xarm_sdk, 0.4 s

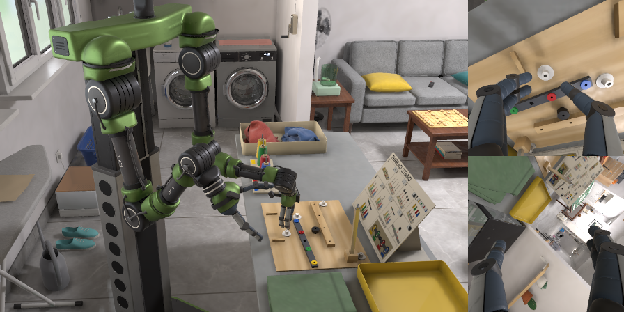R 540 -170 1231, 62 61 -49, -20 73 65, 126, tips 0 -75 146, 12 74 147, -12 74 147. L 425 304 868, 0 -3 -100, -11 99 -3, 45, tips 0 32 146, 12 -30 146, -12 -30 147. Base. Camera 1007 -1124 1932, -45 77 -45, 87 50 0
right.set_servo_cartesian([540.2, -169.6, 1230.5, 127.4, 35.4, 158.3])
right.set_gripper_position(850)
right.move_thumb(0.0, -74.9, 145.6)
right.move_index(11.5, 73.7, 146.7)
right.move_middle(-11.5, 73.7, 146.7)
left.set_servo_cartesian([424.7, 303.7, 867.7, -178.4, 0.1, -173.4])
left.set_gripper_position(305)
left.move_thumb(0.0, 32.1, 145.6)
left.move_index(11.5, -30.0, 146.3)
left.move_middle(-11.5, -30.5, 146.7)
base.move(0.0, 0.0, 0.0)

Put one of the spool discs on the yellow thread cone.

right.set_servo_cartesian([540.4, -169.5, 1230.4, 127.4, 35.4, 158.3])
right.move_index(11.5, 73.6, 146.8)
right.move_middle(-11.5, 73.6, 146.8)
left.set_servo_cartesian([424.6, 303.6, 858.4, -178.3, 0.1, -173.5])
left.set_gripper_position(205)
left.move_thumb(0.0, 22.6, 145.6)
left.move_index(11.5, -21.5, 146.3)
left.move_middle(-11.5, -25.5, 146.7)
base.move(-0.1, 0.1, 0.0)
